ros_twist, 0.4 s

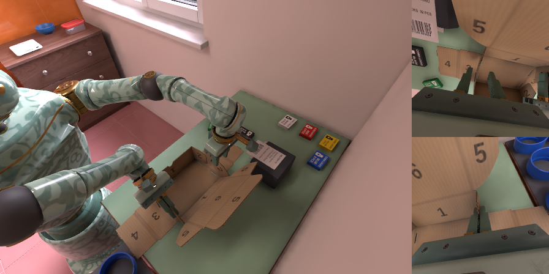R 576 6 55, 65 -32 -69, -44 -90 -1, 2. L 678 193 121, -11 5 -99, -46 -89 0, 35. Base. Camera 775 -197 686, -22 62 -75, 96 27 -6

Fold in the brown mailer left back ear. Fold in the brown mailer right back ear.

right_twist: {linear: {x: 0.001, y: 0.001, z: -0.001}, angular: {x: 0.00, y: 0.00, z: 0.00}}
right_gripper: {position: 0.000}
left_twist: {linear: {x: -0.008, y: 0.000, z: -0.109}, angular: {x: 0.03, y: 0.06, z: 0.00}}
left_gripper: {position: 0.034}
cmd_vel: {linear: {x: 0.000, y: 0.000}, angular: {z: 0.000}}
